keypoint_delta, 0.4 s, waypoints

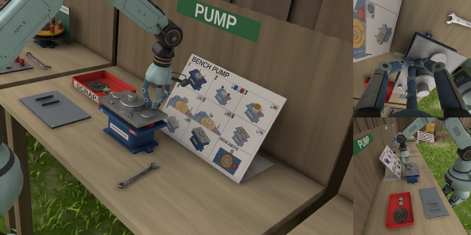R -4 615 1211, -8 100 1, -81 -6 -58, 9, tips 0 -13 146, 10 7 146, -11 5 146. Base. Camera 758, 6 48 88, 99 -12 0

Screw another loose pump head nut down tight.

R500493500492499513508501487t500499500i501501500m499501500
